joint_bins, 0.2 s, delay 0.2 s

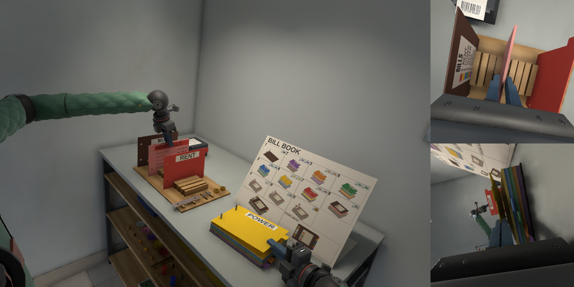R joints 63 58 -85 107 -3 29 -21, 738 -128 56, 21 98 -7, -1 -7 -100, 1. L joints 75 70 -70 105 -104 81 31, 792 492 150, 31 0 -95, -5 -100 -1, 14. Torso joints 570. Base. Camera 139 -436 605, 67 65 -36, 72 -68 10

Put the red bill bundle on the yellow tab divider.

128 128 128 128 128 128 128 32 128 128 128 128 128 128 128 0 128 128 128 128
